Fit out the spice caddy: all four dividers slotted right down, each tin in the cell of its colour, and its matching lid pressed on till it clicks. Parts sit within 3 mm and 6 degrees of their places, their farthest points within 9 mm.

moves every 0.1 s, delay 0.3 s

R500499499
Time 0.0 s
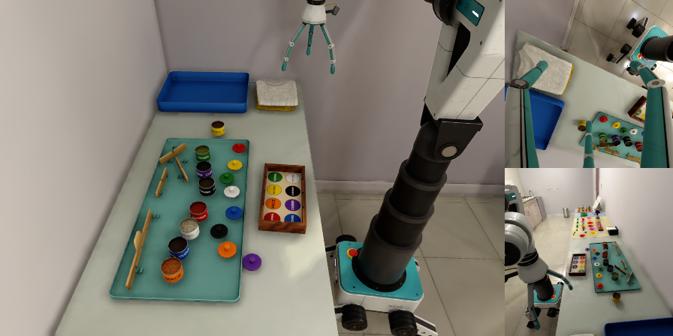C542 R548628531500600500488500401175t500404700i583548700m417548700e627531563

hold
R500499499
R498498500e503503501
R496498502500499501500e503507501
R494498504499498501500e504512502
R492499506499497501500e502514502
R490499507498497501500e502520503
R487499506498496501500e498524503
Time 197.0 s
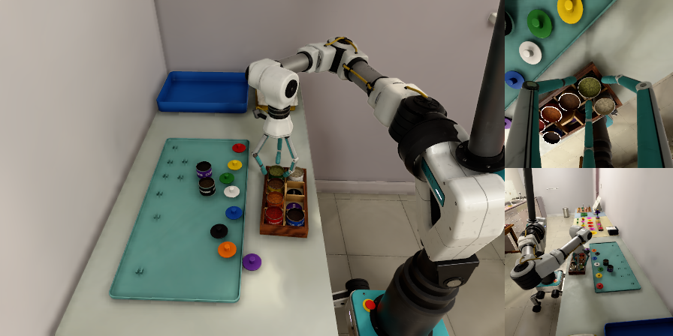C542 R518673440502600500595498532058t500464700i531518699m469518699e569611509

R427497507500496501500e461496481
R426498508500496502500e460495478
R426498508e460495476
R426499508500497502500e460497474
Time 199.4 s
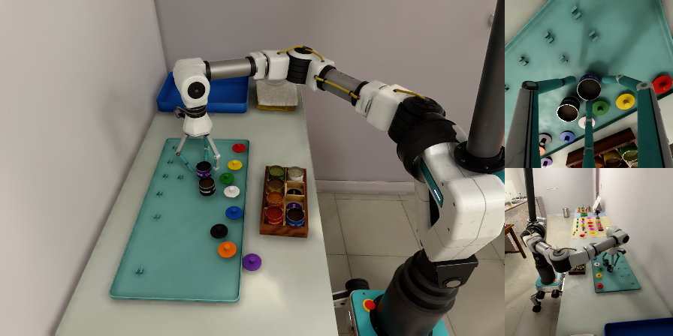C542 R460678446500600500592500540060t500464700i532519699m468518700e537611490

Rt500505500i496498500m505497500
hold
Rt500505500i496498500m505497500
Rt500505500i496497500m505497500
Rt500505500i496497500m505497500
Rt500505500i496497500m505497500
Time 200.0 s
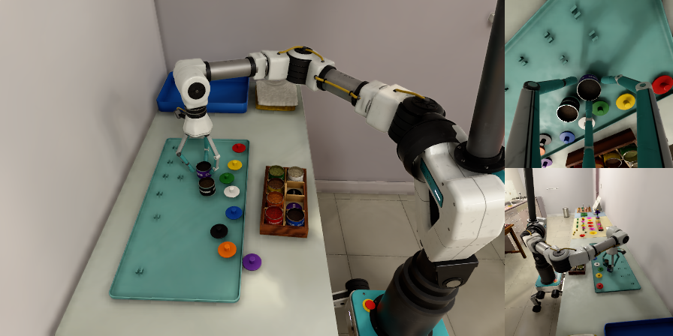C542 R460678446500600500592500540056t500466700i530518699m471517700e537611490

Rt500501499i499500500m502499499
Rt500508497i490494497m511493496
Rt500516495i481489494m520488493
Rt500521494i475485491m525485491
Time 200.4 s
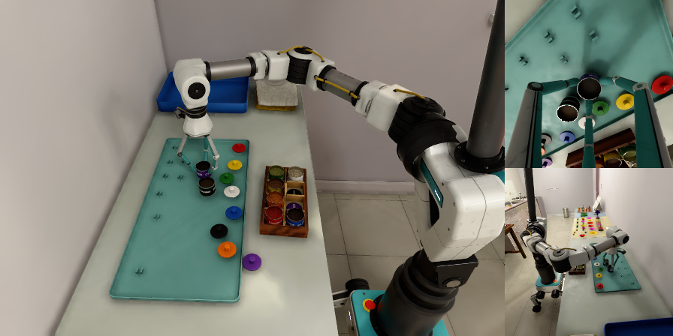C542 R460678446500600500592500540045t500472700i526515700m476514700e537611490

R501495499t500519495i475486492
R502490499
R504479498
R507466496
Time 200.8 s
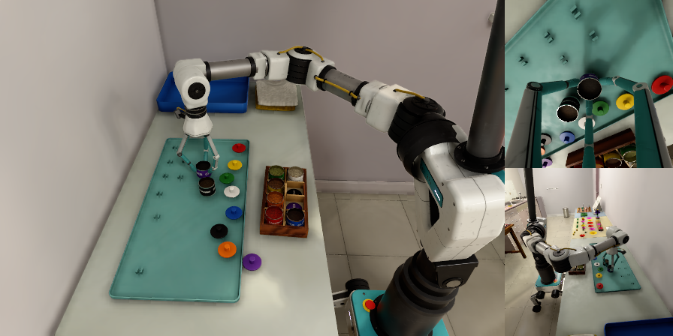C542 R460678446500600500592500540042t500474698i525514699m477514699e537611490

R515456491500499500500
R526451485500497500500
R539455478500496499500
R549463473500496499500e516487511
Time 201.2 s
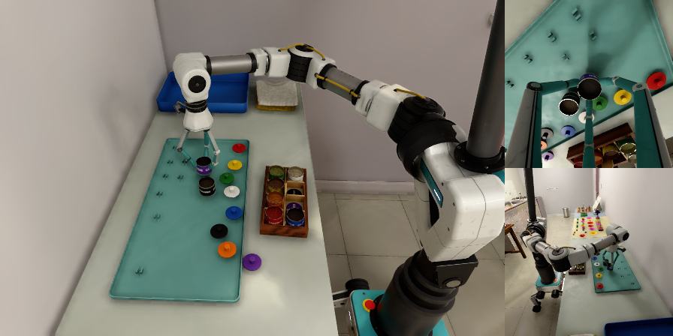C542 R461671446500600500592500540041t500474698i525515699m477514699e537610491

R556475470500496499500
R561485468500496499500
R563493467500495499500
R562496467500495499500
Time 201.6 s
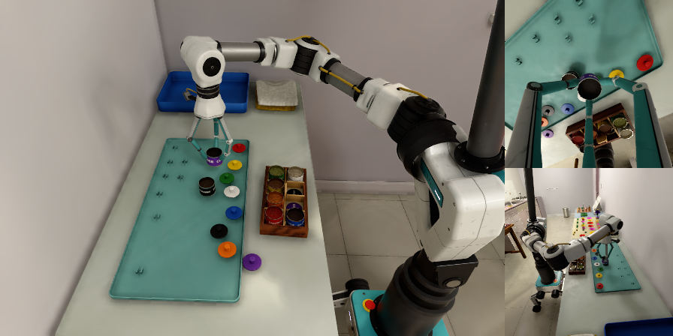C542 R472658439500600500590500543041t500474698i525515699m477514699e540605493

R563498466500495498500
R563498466500495498500
R563499466500495498500e505497503
R563499467500495499500
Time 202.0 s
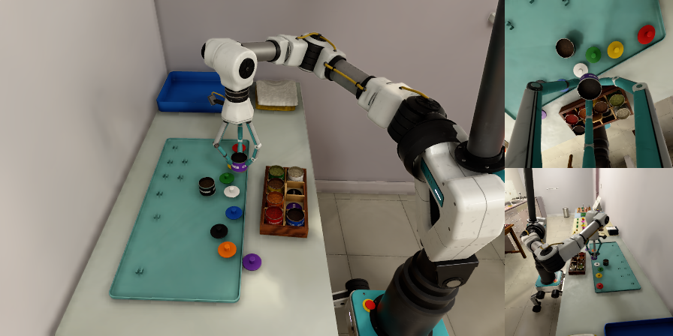C542 R492655429500600500588500548041t500474698i524515699m477514699e545603496

R562500467500496499500
R560502468500497499500
R552505472500498499500
R540509478500498499500
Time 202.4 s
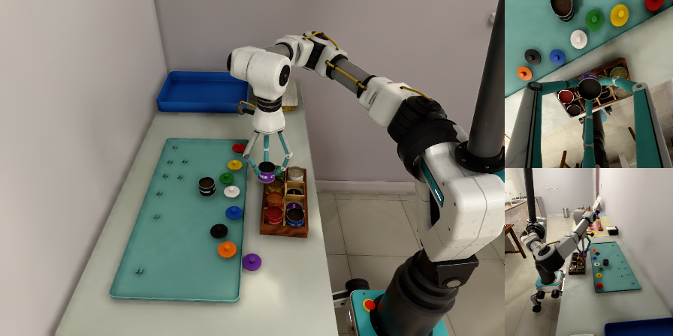C542 R512655419501600501585499553041t500474698i524515699m477514699e547602497

R527510486
R514509492
hold
R503502498
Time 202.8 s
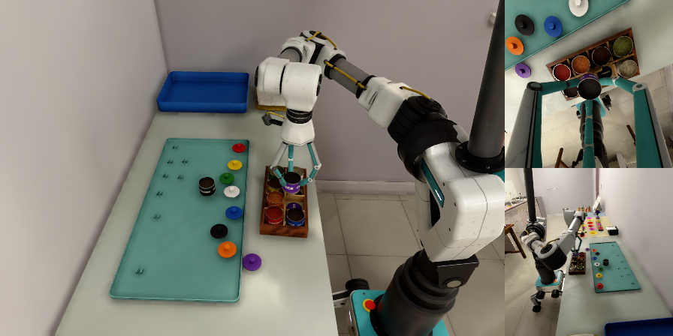C542 R528658411501600501584499555041t500474698i524515699m477514699e544601495

hold
hold
hold
R501504498
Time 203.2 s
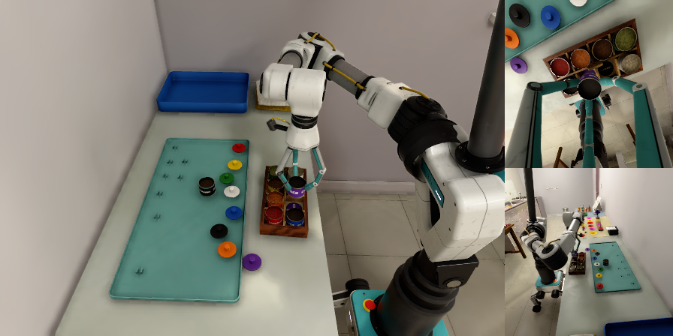C542 R530659410501600501583498555041t500474698i524515699m477514699e543602494

R501510498
R501522498e504508504
R501531498
R501534499i476485491m525486491
R501532499
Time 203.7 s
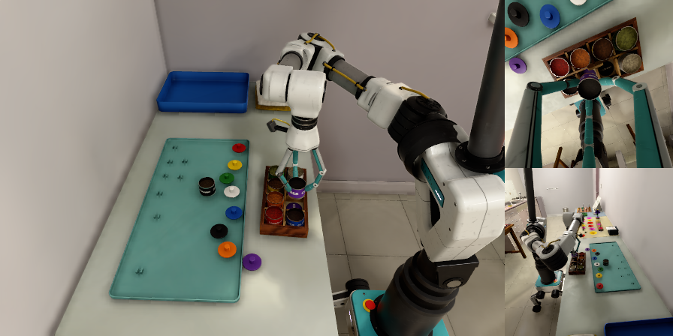C542 R530661410502600501583498555041t500474698i524515699m477514699e543603495

R501525499
R501517499
R501509499
hold
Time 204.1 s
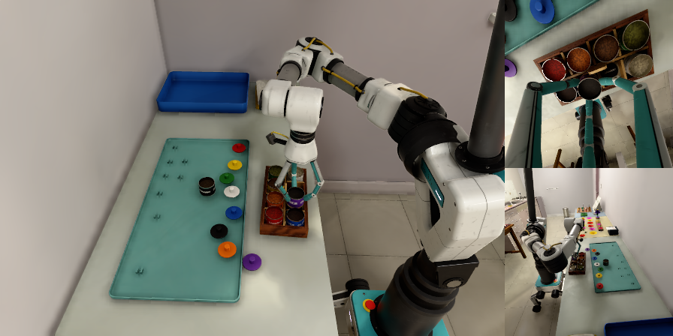C542 R530671409502600501583498555041t500474698i525514699m477514699e544607495

hold
hold
hold
Rt500509498i487493496m513492496
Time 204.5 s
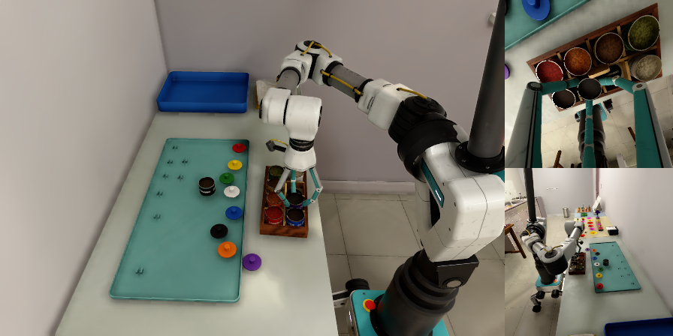C542 R530676409502600501583498555041t500474698i525514699m477514699e544609495

Rt500499500i500500501m500500501
Ri501500500m499500500
Rt500499500i501501500m499501500
Rt500498500i501501499m499501499
Rt500498500i502501500m498501500
Rt500494500i505502500m494503500
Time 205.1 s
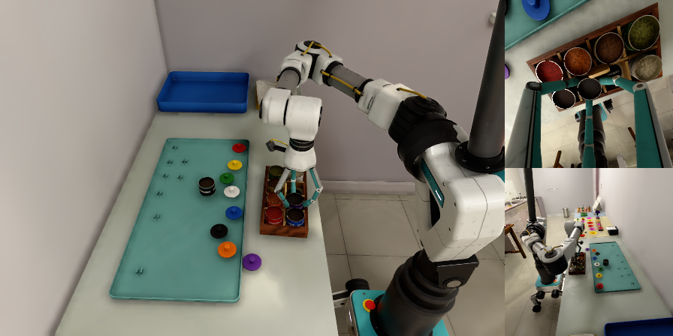C542 R530676409502600501583498555045t500472699i526515700m476515700e544609495

hold
Rt500496501i502501500
Rt500498501
R501496499
R501490499
R499481499
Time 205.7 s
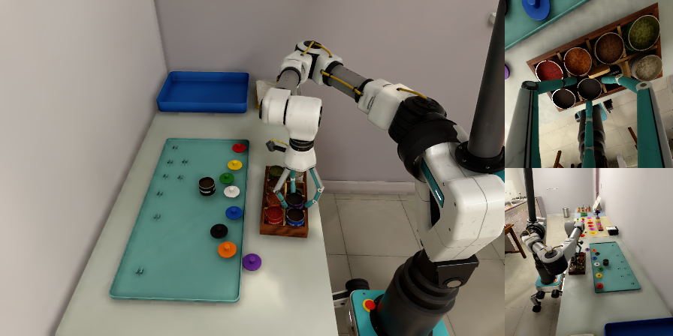C542 R530676409502600501583498555058t500465699i531518699m470518700e544609495

R496471500
R485468503
R469471508
R454480513e503495502
